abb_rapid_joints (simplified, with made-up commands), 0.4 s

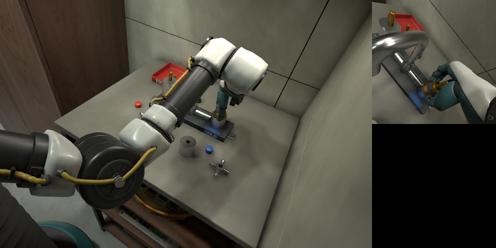R joints 40 34 72 43 -79 -24, 585 -463 76, -1 -1 -100, 97 25 -1, 35, tips 14 22 124, 24 72 125, 6 72 125, -10 40 64, -22 39 58. Torso joints 353. Base. Camera 73 -540 500, 68 23 -70, 43 -90 11
MoveAbsJ [40.2,34.3,71.6,43.3,-78.9,-24.3], v10, fine, tool0;
g_MoveTo 35.2;
Set_thumb [14.4,21.5,124.3];
Set_index [23.6,71.7,125.5];
Set_middle [5.9,71.8,125.4];
Set_ring [-9.8,40.1,63.7];
Set_little [-21.5,38.8,58.5];
Set_torso [352.9];
Set_base [0.0,0.0,0.0];

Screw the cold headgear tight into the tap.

MoveAbsJ [48.6,34.9,58.5,53.1,-84.8,-48.5], v150, fine, tool0;
g_MoveTo 14.2;
Set_thumb [15.4,26.5,124.3];
Set_index [23.6,66.7,125.5];
Set_middle [5.8,66.8,125.3];
Set_ring [-9.8,40.0,65.7];
Set_little [-21.4,38.8,59.1];
Set_base [0.1,0.0,0.0];
